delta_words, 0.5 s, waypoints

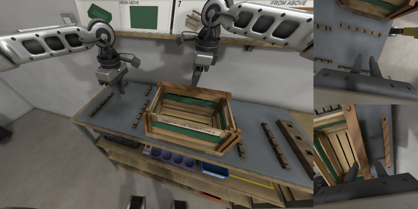R 152 226 367, -1 100 6, 29 -5 96, 44. L -150 270 338, 0 100 0, -29 0 -96, 22. Base. Camera 423, 0 70 71, 100 0 0

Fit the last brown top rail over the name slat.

R right 26 down 11 away 44 tipaway 18 ccw 1 tipleft 2 B500500500
